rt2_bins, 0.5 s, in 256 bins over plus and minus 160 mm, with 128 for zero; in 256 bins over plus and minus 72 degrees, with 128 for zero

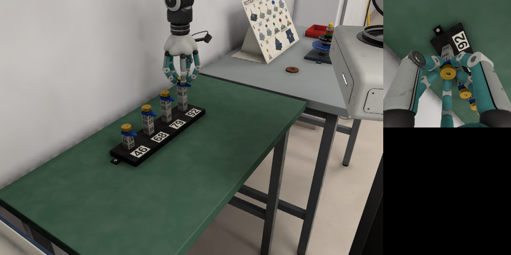R 571 -279 138, 0 0 -100, 25 97 0, 34, tips 0 -24 146, 23 -8 146, 15 20 147, -15 20 147, -23 -8 147. Base. Camera 295 741 599, 20 -83 -53, -97 -22 -2

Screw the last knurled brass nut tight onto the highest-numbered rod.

0 130 129 128 128 128 224 201 128 128 128 128 128 128 128 128 128 128 128 128 128 128 128 128 128 128
